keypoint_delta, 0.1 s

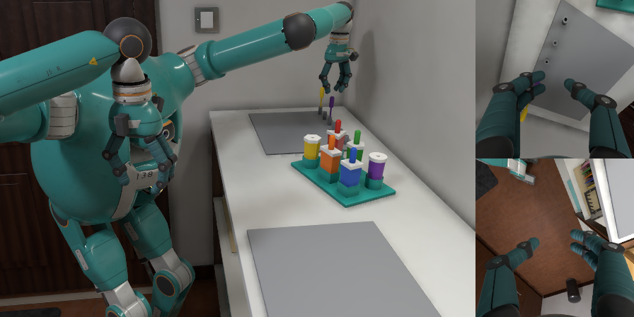R -164 366 662, 0 100 -1, 95 0 -30, 48, tips 0 -33 145, 12 32 147, -12 33 146. L 319 419 1398, 0 100 -1, -86 -1 -51, 29, tips 0 24 146, 12 -23 147, -12 -22 147. Base. Camera 1434, 0 44 90, 100 -1 0

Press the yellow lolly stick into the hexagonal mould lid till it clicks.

R500500500t500500500i500500500m500500500 L499502554496500499503500503t500500499i500500499m500500499 B500500500
